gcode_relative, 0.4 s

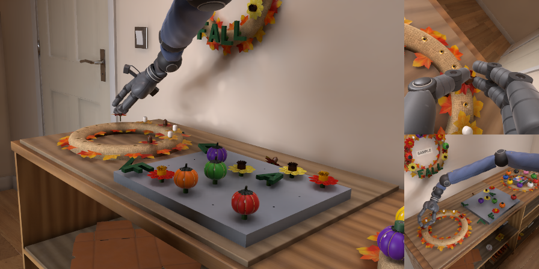R 968 146 102, 1 76 -64, 83 35 42, 3, tips 0 -14 175, 15 11 177, -15 12 177. Camera -162 -802 372, 85 47 -24, 49 -87 3

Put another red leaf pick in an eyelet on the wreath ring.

G91 G1 X1.4 Y1.8 Z-9.5 A0.0 B0.0 C0.0 S0.0
